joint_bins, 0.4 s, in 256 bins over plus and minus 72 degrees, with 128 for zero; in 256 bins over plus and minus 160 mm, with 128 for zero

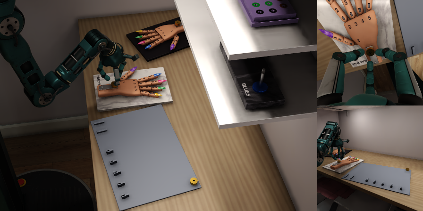R joints -26 4 120 9 -84 168, 401 178 90, 1 1 -100, -76 -65 -1, 33, tips 0 -25 152, 21 12 152, -21 12 152. Torso joints 688. Base. Camera 336 -1238 1389, 12 69 -72, 99 -16 0

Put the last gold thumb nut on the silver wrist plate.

129 130 131 128 123 128 64 128 126 128 130 129 128 125 130 128 128 128 128 128
